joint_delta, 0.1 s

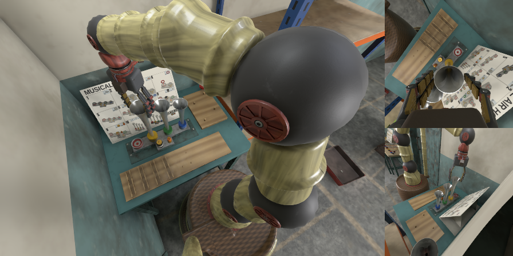R joints -25 -5 20 94 0 71 -112, 471 206 287, 0 0 -100, 69 73 0, 84. Torso joints 104. Camera 37 167 779, 47 -20 -86, -39 -92 0

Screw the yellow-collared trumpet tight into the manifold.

R500500500500500500500487
